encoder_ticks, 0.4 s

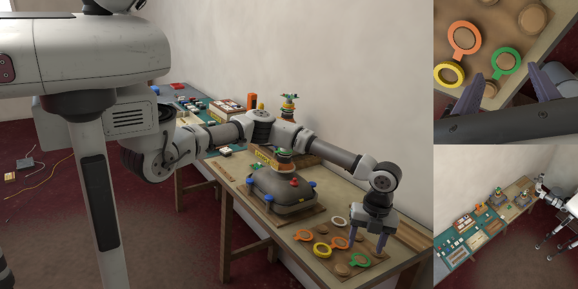R joints -18 88 98 83 90 82 70, 772 -228 849, -2 0 -100, 71 -71 -1, 62. Torso joints 661. Base. Camera 92 -627 1470, 41 80 -43, 89 -45 2
1839,3053,3167,2993,3069,2977,2849,62,661,0,0,2048

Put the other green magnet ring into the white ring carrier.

1839,3046,3172,2992,3078,2967,2849,62,661,0,0,2048
